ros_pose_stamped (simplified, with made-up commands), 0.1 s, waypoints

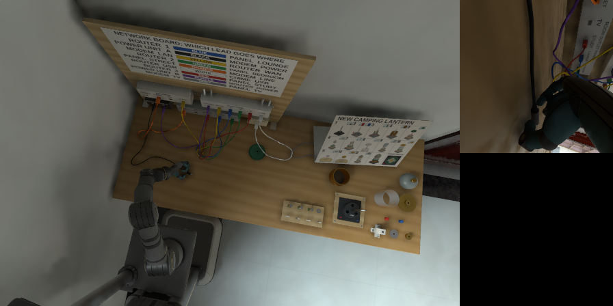R 444 6 2, -21 -67 -71, 95 -31 0, 16, tips 13 19 90, 14 60 91, 5 36 62. Base. Camera 322 -216 1356, 19 2 -98, 18 -98 1
pose: {position: {x: 0.4437, y: 0.0059, z: 0.0020}, orientation: {x: 0.750, y: 0.543, z: -0.305, w: 0.223}}
gripper: {position: 0.0164}
thumb: {thumb_x: 0.0135, thumb_y: 0.0189, thumb_z: 0.0903}
index: {index_x: 0.0141, index_y: 0.0596, index_z: 0.0915}
middle: {middle_x: 0.0048, middle_y: 0.0362, middle_z: 0.0624}
base: {forward: 0.0000, left: 0.0000, turn_left: 0.000}

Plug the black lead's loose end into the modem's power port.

pose: {position: {x: 0.4464, y: 0.0019, z: 0.0027}, orientation: {x: 0.749, y: 0.544, z: -0.306, w: 0.223}}
gripper: {position: 0.0163}
thumb: {thumb_x: 0.0136, thumb_y: 0.0189, thumb_z: 0.0903}
index: {index_x: 0.0141, index_y: 0.0600, index_z: 0.0917}
middle: {middle_x: 0.0048, middle_y: 0.0362, middle_z: 0.0625}
base: {forward: 0.0004, left: -0.0001, turn_left: -0.001}
